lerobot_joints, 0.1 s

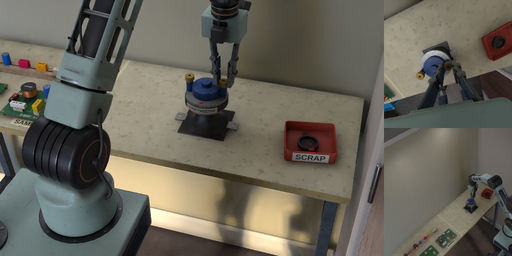R joints 11 37 -3 89 2 54 -9, 567 -124 158, 0 0 -100, -10 -99 0, 23. Torso joints 376. Base. Camera -527 -402 944, 72 24 -64, 30 -95 -2
{"j1.pos": 10.8, "j2.pos": 37.4, "j3.pos": -3.2, "j4.pos": 88.6, "j5.pos": 2.5, "j6.pos": 53.9, "j7.pos": -9.0, "grip.pos": 17, "t1.pos": 375.8, "forward.pos": 0.0, "left.pos": 0.0, "turn_left.pos": 0.0}

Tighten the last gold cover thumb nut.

{"j1.pos": 6.5, "j2.pos": 37.7, "j3.pos": -9.6, "j4.pos": 88.5, "j5.pos": 7.7, "j6.pos": 54.4, "j7.pos": 15.1, "grip.pos": 10, "t1.pos": 375.8, "forward.pos": 0.0, "left.pos": 0.0, "turn_left.pos": 0.0}
